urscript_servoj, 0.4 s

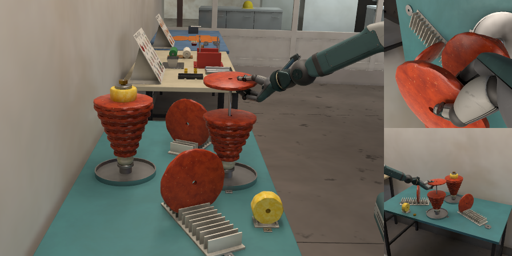R joints -58 20 100 -5 163, 438 595 346, 36 92 18, 32 6 -95, 7, tips 16 36 124, 17 59 125, 4 57 124. Torso joints 474. Base. Camera -1013 484 665, 93 17 -31, 19 -98 2
servoj([-1.0103, 0.3553, 1.7467, -0.0874, 2.8396])
rq_move(236)
set_thumb([0.016, 0.036, 0.124])
set_index([0.017, 0.059, 0.125])
set_middle([0.004, 0.057, 0.124])
set_torso([0.474])
set_base([0.000, 0.000, 0.0000])

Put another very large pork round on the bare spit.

servoj([-1.0101, 0.3639, 1.7614, -0.1149, 2.8404])
rq_move(255)
set_thumb([0.016, 0.064, 0.111])
set_index([0.020, 0.036, 0.115])
set_middle([0.004, 0.050, 0.121])
set_base([0.000, 0.000, 0.0002])
